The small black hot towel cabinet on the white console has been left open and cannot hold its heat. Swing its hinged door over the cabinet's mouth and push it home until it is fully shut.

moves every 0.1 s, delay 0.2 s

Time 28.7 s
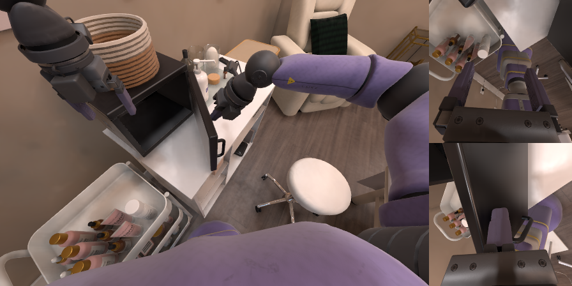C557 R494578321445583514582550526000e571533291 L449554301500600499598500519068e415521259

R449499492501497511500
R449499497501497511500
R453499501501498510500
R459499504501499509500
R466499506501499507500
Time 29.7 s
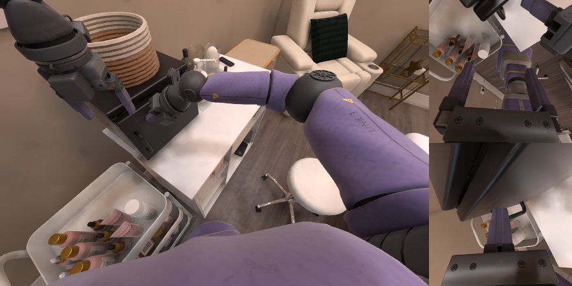C557 R452578321423562510562571533000e542541298 L449553301500600499598500519068e415520259

R496499501500501501500 L501499499
hold
hold
R497500501
R498499500501500501540 L499500499
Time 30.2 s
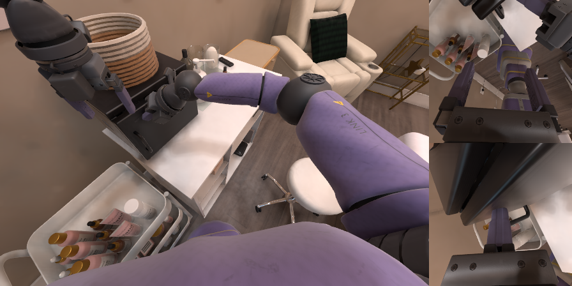C557 R450578323422562510561572533000e539542298 L449553302500600499598500519068e415520260

R507498495501500501540
R518496490500500500540
R530490489500500500540
R537484492500500500540
R538480497500500500540e531488495
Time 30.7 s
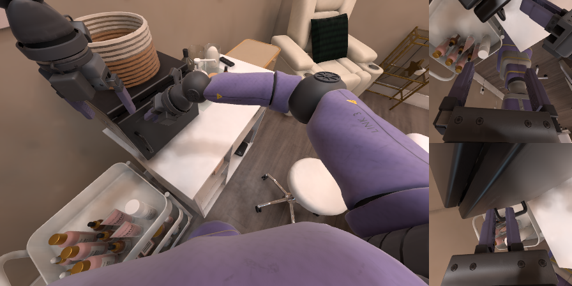C557 R458576319422561510561572533028e549540297 L450553301500600499598500519068e416520259

R534479501 L501499499
R528482503
R521485504
R511491502
hold
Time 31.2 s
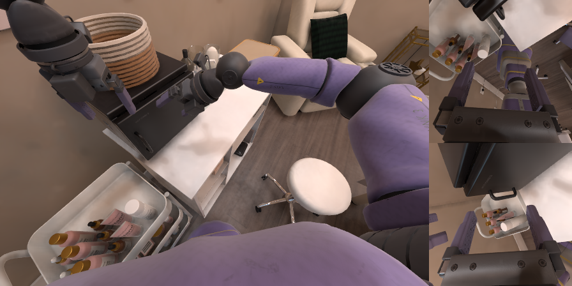C557 R474566321422561510561572533068e563536294 L449553301500600499598500519068e415520259

R501499499
hold
hold
hold
hold
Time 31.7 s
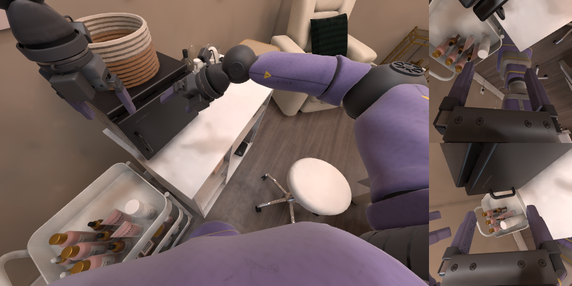C557 R475565321422561510561572533068e564535294 L449553301500600499598500519068e415520259

hold
hold
hold
hold
hold
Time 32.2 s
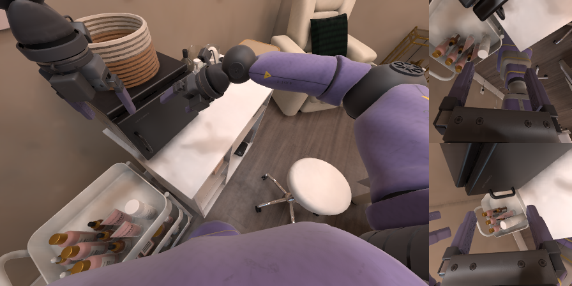C557 R475565321422561510561572533068e564535294 L449553301500600499598500519068e415520259

done
